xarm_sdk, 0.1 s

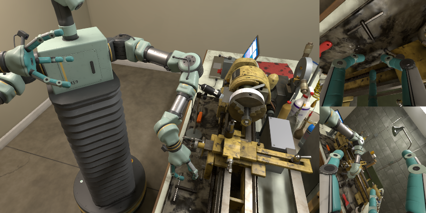R 348 -57 631, 25 97 -7, 88 -20 44, 142, tips 0 -82 147, 71 41 147, -71 41 147. L 597 263 140, 37 25 -89, -71 70 -10, 44, tips 0 30 147, 26 -15 146, -26 -15 146. Camera 997 -73 930, -69 35 -64, 46 89 -1
right.set_servo_cartesian([347.6, -56.5, 631.4, 99.3, -63.8, 157.1])
right.set_gripper_position(850)
right.move_thumb(0.0, -81.8, 146.7)
right.move_index(70.7, 40.8, 146.7)
right.move_middle(-70.7, 40.8, 146.7)
left.set_servo_cartesian([597.3, 263.0, 139.9, -173.8, 26.0, -132.1])
left.set_gripper_position(261)
left.move_thumb(0.0, 29.9, 146.6)
left.move_index(26.0, -15.2, 146.3)
left.move_middle(-25.6, -14.6, 146.2)

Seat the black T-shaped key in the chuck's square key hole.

right.set_servo_cartesian([347.6, -56.1, 631.4, 99.3, -63.7, 157.2])
left.set_servo_cartesian([599.9, 261.7, 83.9, -171.8, 24.6, -130.8])
left.set_gripper_position(264)
left.move_thumb(0.0, 30.0, 146.7)
left.move_index(26.3, -15.4, 146.4)
left.move_middle(-25.9, -14.8, 146.3)
